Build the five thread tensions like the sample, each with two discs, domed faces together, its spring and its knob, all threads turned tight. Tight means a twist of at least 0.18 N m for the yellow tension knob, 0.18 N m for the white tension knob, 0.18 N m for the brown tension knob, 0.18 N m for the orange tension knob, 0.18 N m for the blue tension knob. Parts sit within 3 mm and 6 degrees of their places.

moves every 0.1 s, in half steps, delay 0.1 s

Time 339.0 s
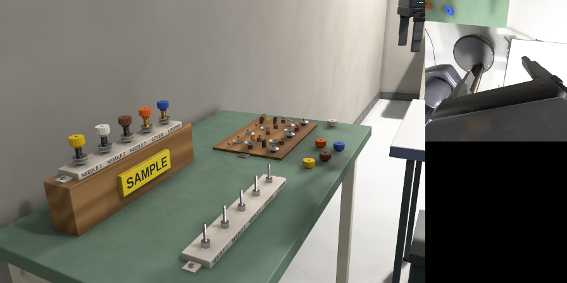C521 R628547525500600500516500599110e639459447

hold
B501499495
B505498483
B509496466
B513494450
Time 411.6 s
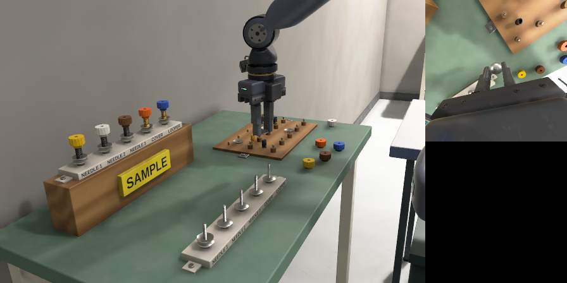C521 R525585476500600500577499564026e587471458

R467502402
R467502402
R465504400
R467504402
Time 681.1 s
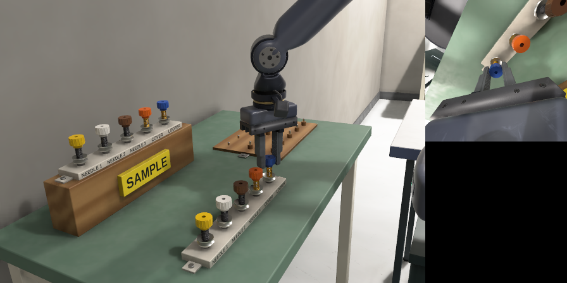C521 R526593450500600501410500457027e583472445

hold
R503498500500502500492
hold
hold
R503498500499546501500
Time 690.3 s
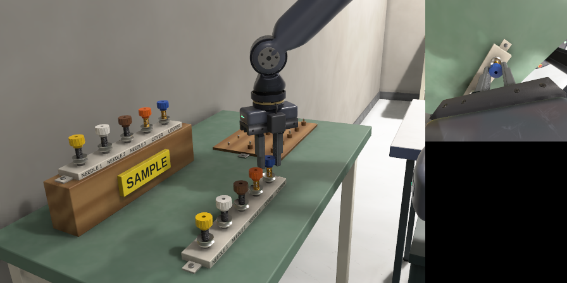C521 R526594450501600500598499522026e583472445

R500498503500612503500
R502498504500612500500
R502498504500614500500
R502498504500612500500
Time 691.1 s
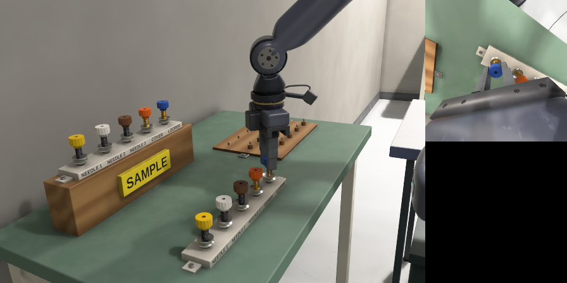C521 R526594450500600500518500402026e583472445

hold
hold
R503498503500498500510
R503498503500498500507
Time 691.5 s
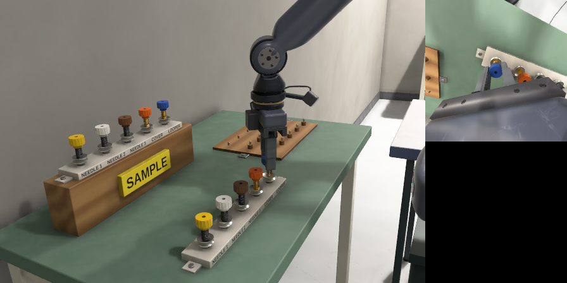C521 R526594450500600500512500401026e583472445

hold
hold
R503500500500492500500
R503500500500454500500
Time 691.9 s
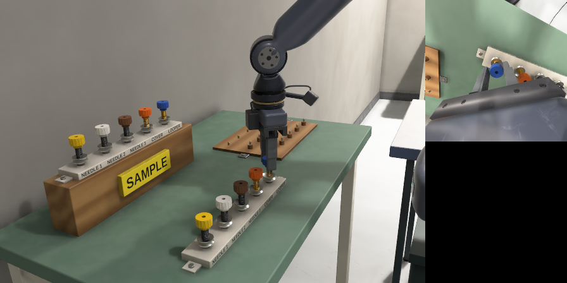C521 R526594450500600500514500401033e583472445

R500498500500412500500
R500498500500392500500
R503500500500388500500
R504500501500388500500
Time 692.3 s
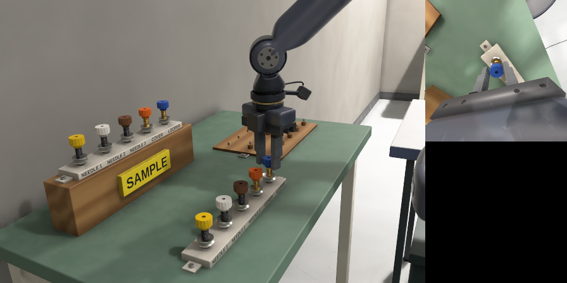C521 R526594450500600500570500429033e583472445

R501498501500388500500
R501498501500386500500
R501498501500388500500
R503498500500388500500
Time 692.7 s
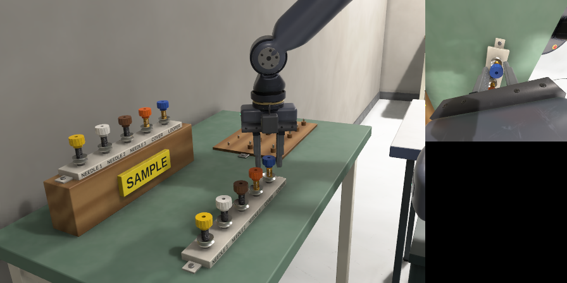C521 R526594450500600500600500504033e583472445

R501498501500388500500
R501500501500388500500
R501500501500388500500
R503498500500388500500
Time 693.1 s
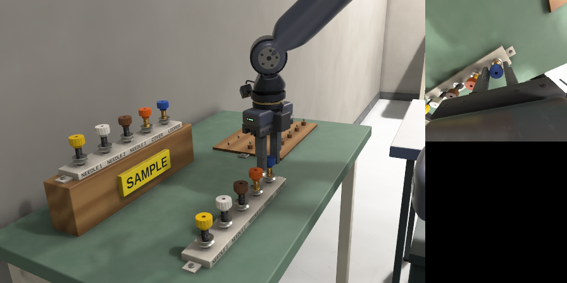C521 R526594450500600500564500577033e583472445

R503498500500388500500
R503498500500386500500
R501500501500388500500
R501500501500386500500
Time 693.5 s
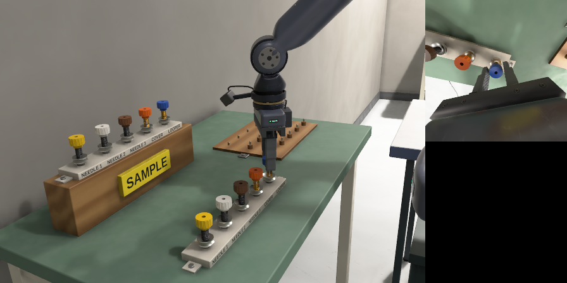C521 R526594450500600500486500599033e583472445

R501498501500386500500
R501498501500388500500
R501498501501388501500
R503500500501386501500
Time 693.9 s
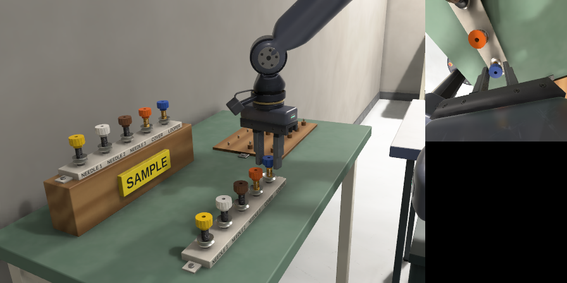C521 R526594450500600500417500555033e583472446

R503498500501388499500
R501498501501388499500
R501500501500396500500
R501500501500434500500
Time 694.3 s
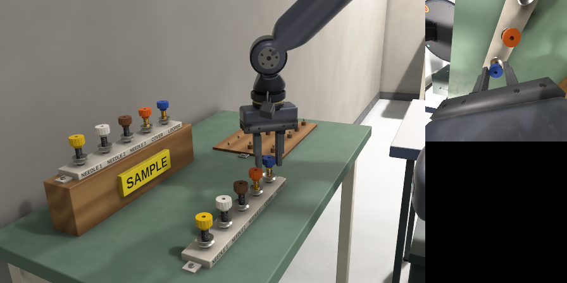C521 R526594450500600500403500476033e583472445

R501498501500476500500
hold
R503498500499500501486
hold
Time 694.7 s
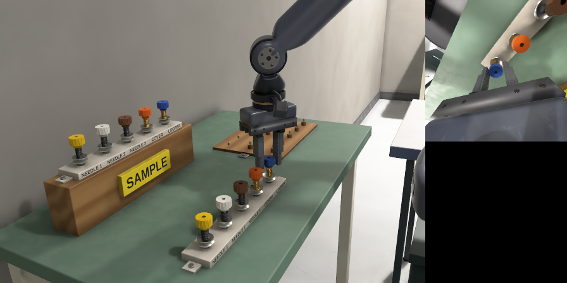C521 R526594450500600500410500457033e583472445

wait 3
R501500501500500500492
hold
hold
R501500501500548500500
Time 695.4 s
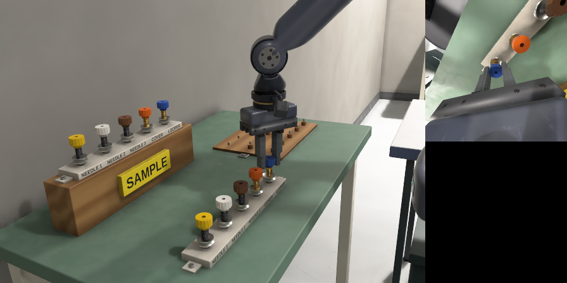C521 R526594450500600500410500457026e583472445

R501500501500594500500
R501500501500610500500
R501500501500612500500
R501500501500614500500
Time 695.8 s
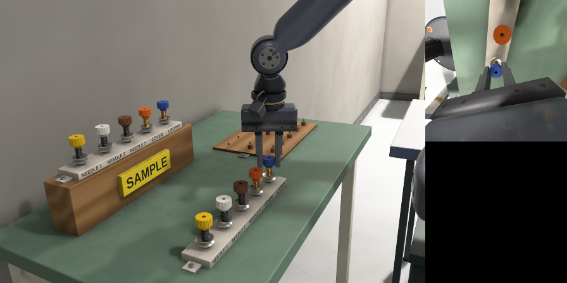C521 R526594450500600500402500520026e583472445

R501500501500614500500
R500500500500612500500
R500500500500612500500
R500500500499612501500
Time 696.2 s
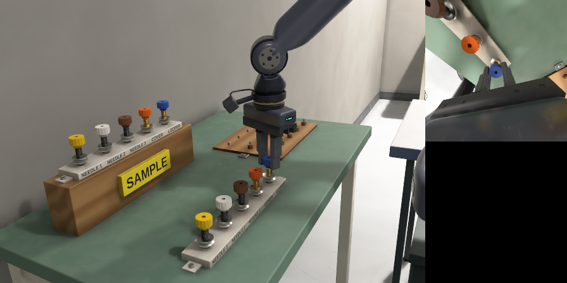C521 R526594450500600500450500586026e583472445

R501500501499612501500
R500500503499612501500
R500500503499612501500
R500500503499614501500
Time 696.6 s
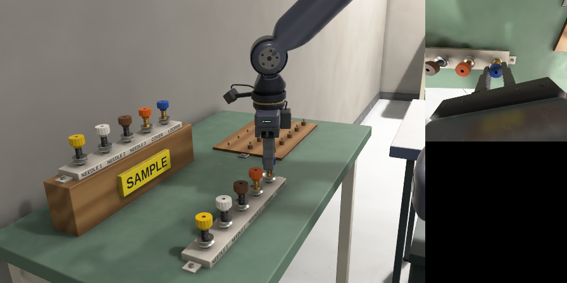C521 R526594450501600500530500595026e583472445

R500500503499614501500
R500500503499612501500
R500500503499612501500
R500500503499612501500
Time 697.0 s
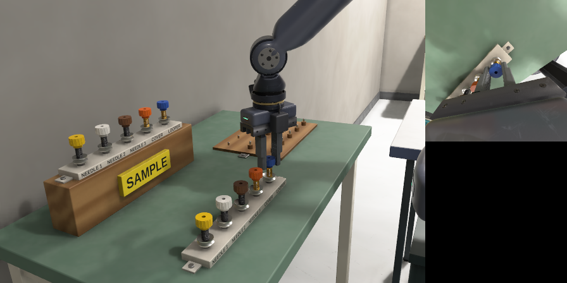C521 R526594450501600500591499541026e583472445

R500500503500614503500
R500500503501614501500
R500500503500612500500
R500500503500612503500
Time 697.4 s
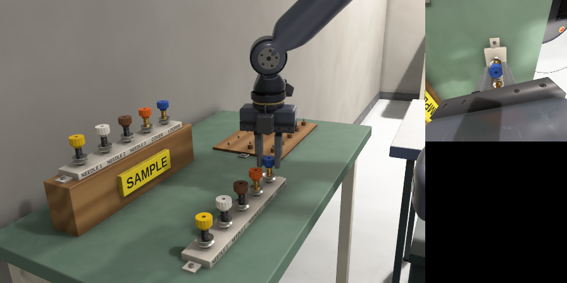C521 R526594450501600500591499459026e583472445

R500500503500612503500
R503500503500612500500
R503500503500604500500
R503500503500564500500
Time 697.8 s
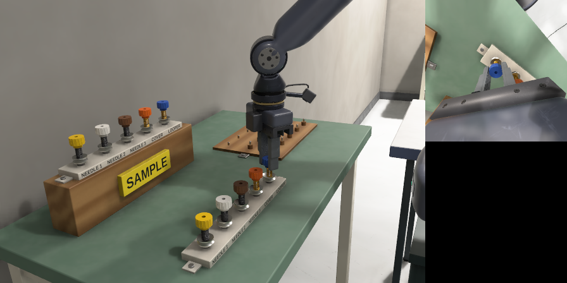C521 R526594450500600500532500405026e583472445

R501500501500522500500
hold
hold
R501500501500500500510
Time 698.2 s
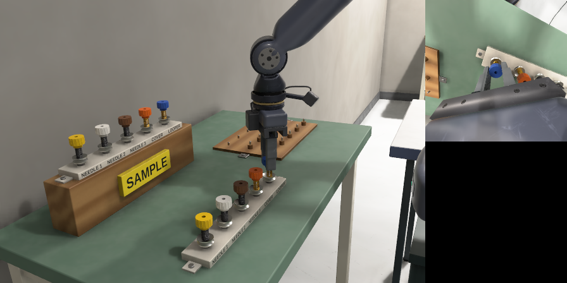C521 R526594450500600500513500401026e583472445

R501500501500500500507
hold
hold
R503498500500492500500
R503498500500454500500
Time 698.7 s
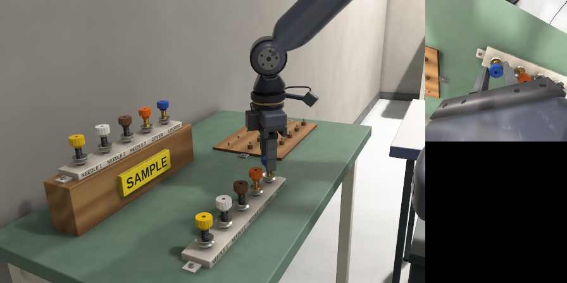C521 R526594450500600500513500401033e582472445

R501498501500412500500
R501498501500392500500
R501500501500390500500
R503500500500388500500
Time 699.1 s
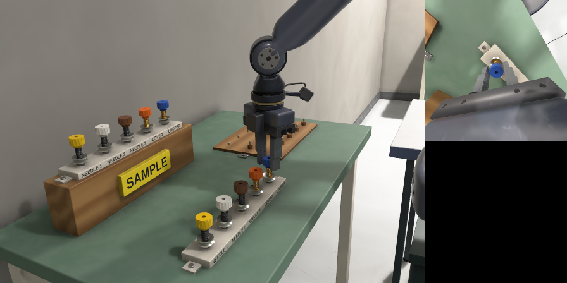C521 R526594450500600500562500422033e583472445

R503498500500386500500
R501498501500386500500
R501498501500388500500
R501500501500388500500
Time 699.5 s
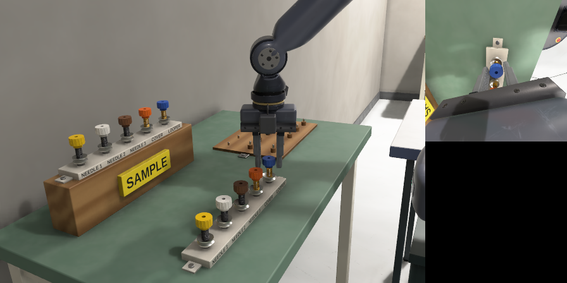C521 R526594450500600500600500494033e583472445

R503498500500388500500
R503498500500390500500
R501498501500388500500
R501500501500388500500
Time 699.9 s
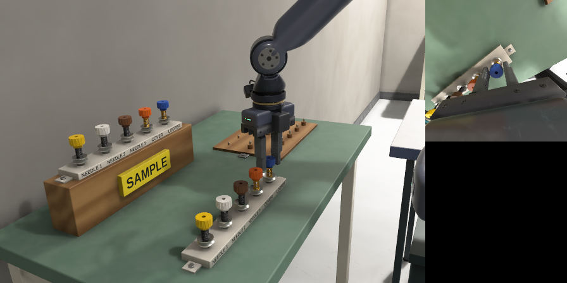C521 R526594450500600500572500570033e583472445

R501500501500388500500
R503500500500388500500
R501498501500388500500
R501498501500390500500
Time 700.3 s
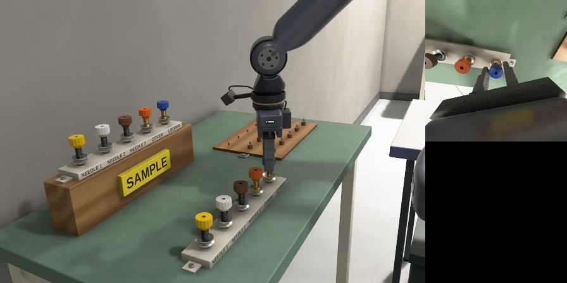C521 R526594450500600500496500600033e583472445

R501498501500388500500
R503500500501388501500
R503500500501388501500
R503498500501386499500
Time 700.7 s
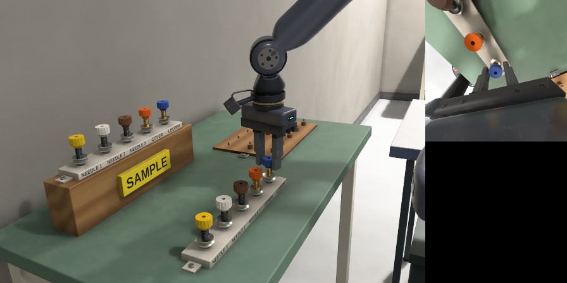C521 R526594450500600500424500565033e583472445

R501498501501386499500
R501498501500388500500
R501498501500396500500
R501498501500434500500
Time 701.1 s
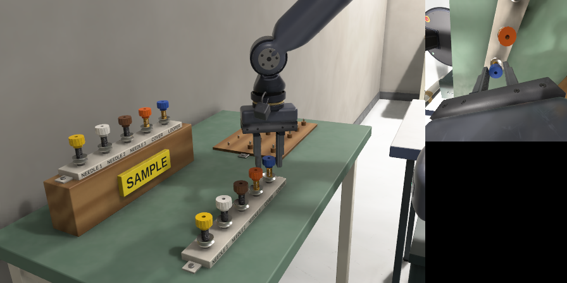C521 R526594450500600500401500487033e583472445

hold
hold
R501500501500500500486
hold
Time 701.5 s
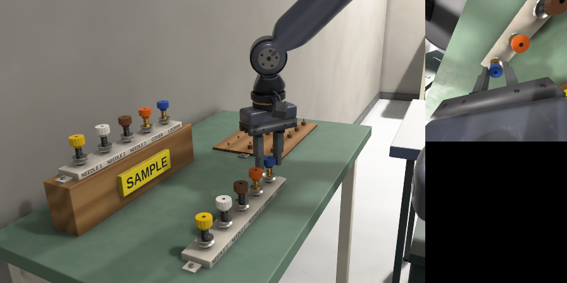C521 R526594450500600500409500459033e583472445

hold
hold
hold
R501498501499500501492
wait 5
R503496503
hold
hold
R503496503501546501500
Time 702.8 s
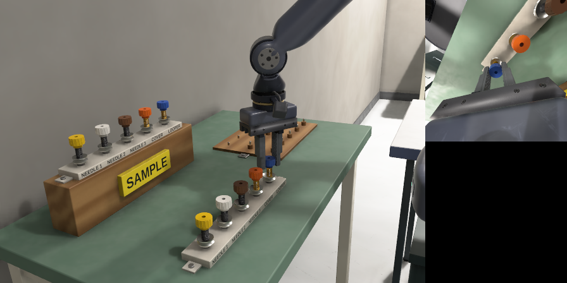C521 R526594450500600500409500459026e583472445

R503498503501590501500
R503496503499608501500
R503496503499608501500
R501496501500608500500
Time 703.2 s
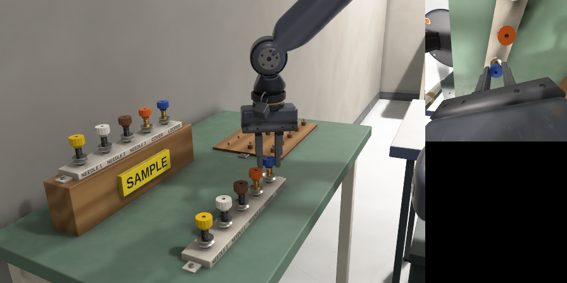C521 R526594450500600500400500510026e583472445

R501498501500608500500
R501498501500610500500
R501498501500610500500
R501498501500610500500
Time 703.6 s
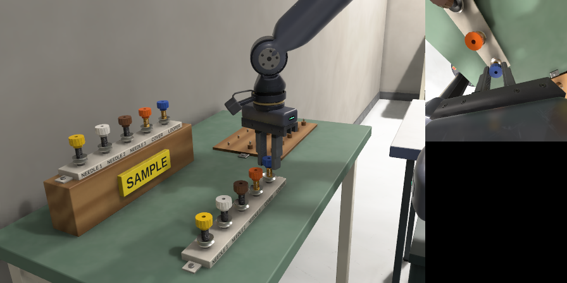C521 R527594450500600500438500578026e583472445

R501496501500608500500
R500498503500608500500
R500498503500608500500
R502496504500608500500
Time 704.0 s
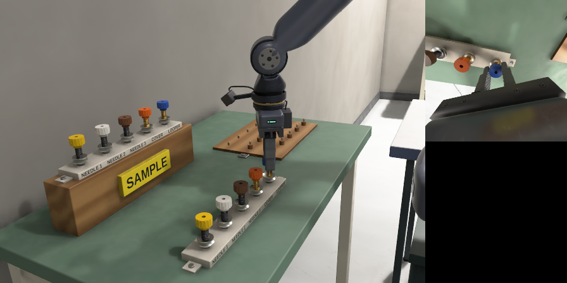C521 R527594450501600500514500599026e583472445

R502496504500610500500
R502496504500608500500
R502496504500608500500
R502498504501610501500
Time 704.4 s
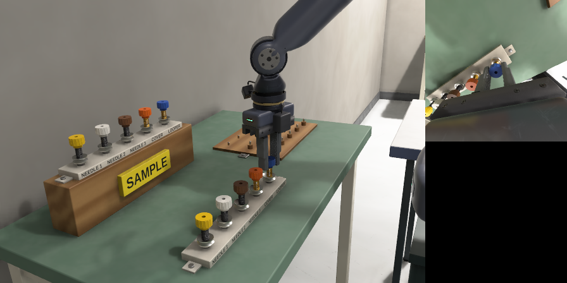C521 R526594450501600500581500559026e583472445

R502498504501610501500
R502496504499608501500
R502496504499608501500
R503498506501608501500
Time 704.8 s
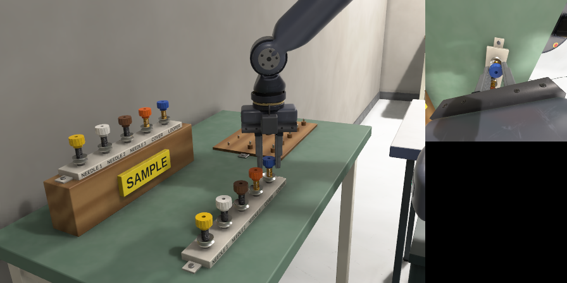C521 R526594450500600499598500482026e583472445

R503498503500610500500
R500498500500610500500
R500498500500602500504
R499498501501566501500
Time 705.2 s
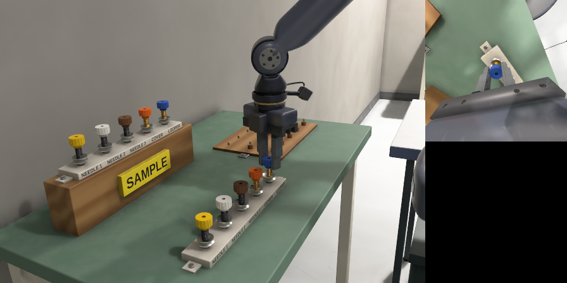C521 R527594450500600500556500417026e583472446

R499498501500528503500
R499498501499506501490
hold
hold
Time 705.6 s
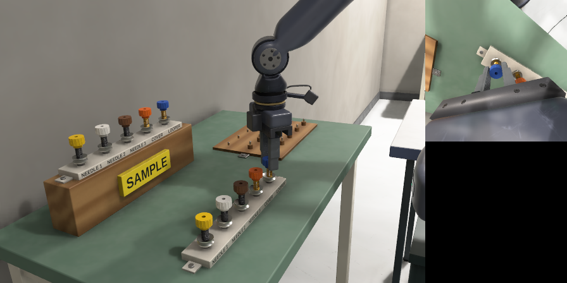C521 R527594450500600500530500404026e583472445

hold
hold
R500498503500504500500
R500498503500508500500
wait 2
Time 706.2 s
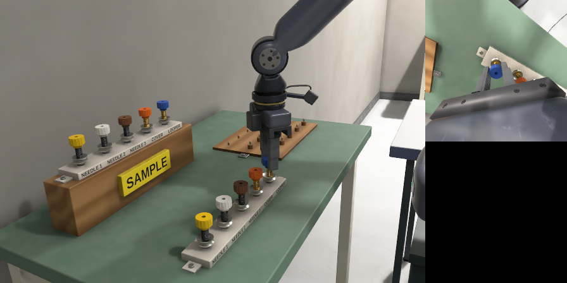C521 R527594450500600500527500404026e583472445

R499498501501502501510
R499498501501502501507
R501498501
hold
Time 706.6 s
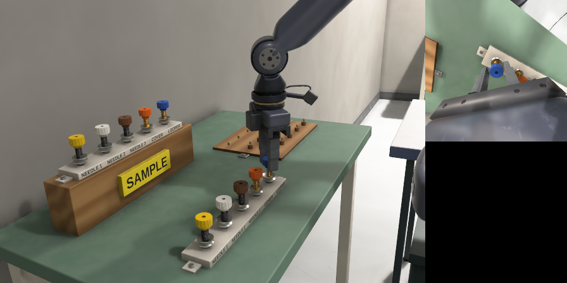C521 R526594450500600500526500403033e583472445

hold
hold
R501478501
R501454501500500500537
R503426500
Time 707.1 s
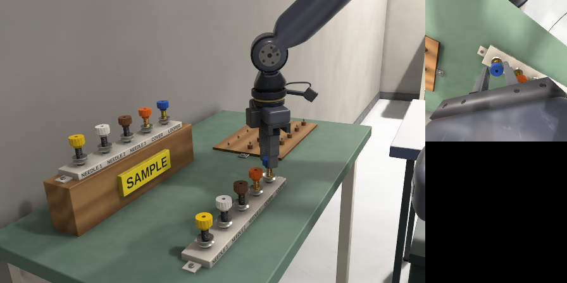C521 R526591450500600500526500403034e584471445

R503406500
R503402500
R501410501
R501434501
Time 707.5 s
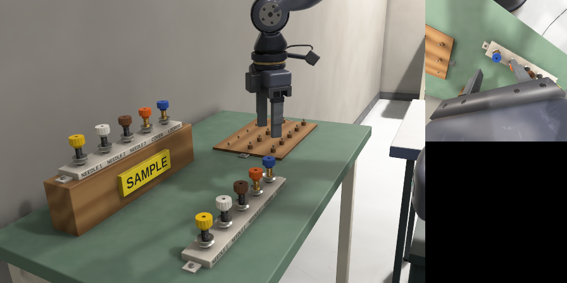C521 R526572450500600500526501403069e595465444

R501456501
R501478501
hold
hold
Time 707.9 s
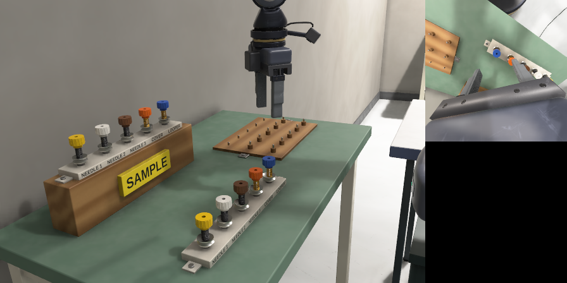C521 R526564450500600500526500403070e600463444

hold
hold
hold
R503500500
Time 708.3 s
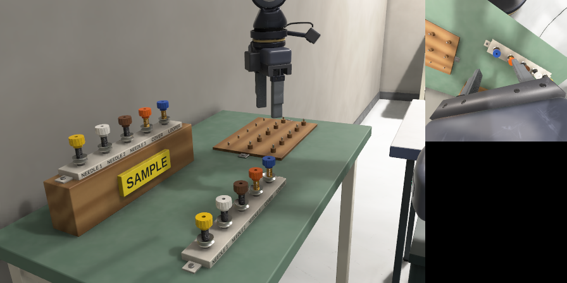C521 R526564450500600500526500403070e600463444

hold
R501500501
R501500501
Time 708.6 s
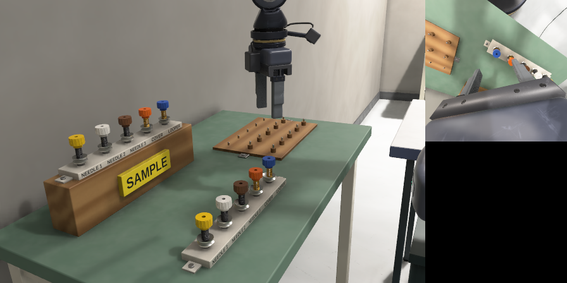C521 R526564450500600500526500403070e600463444

hold
hold
hold
hold
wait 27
done
